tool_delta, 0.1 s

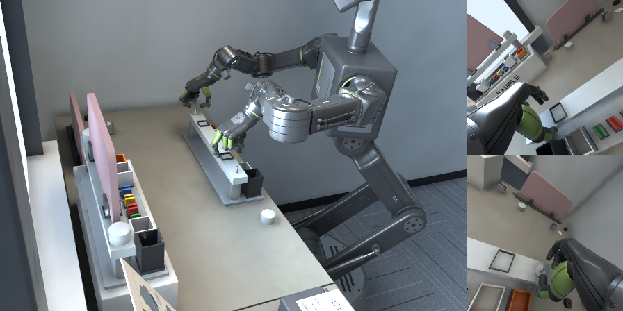R -64 752 1496, -1 100 -2, -99 -1 -14, 19, tips 17 23 107, 17 70 108, 6 44 74, -10 40 65, -22 39 58. L 60 740 1202, 1 100 0, 93 -1 37, 58, tips 15 -10 125, 23 -83 126, 6 -83 126, -10 -40 66, -22 -39 59. Base. Camera 879, 5 53 85, 99 -10 0

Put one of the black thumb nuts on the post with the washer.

R501500488500500500501t500499500i500500500m500500500r500500501l500500500 L500500500500500500501t500500500i500499500m500500500l500500500 B500500500
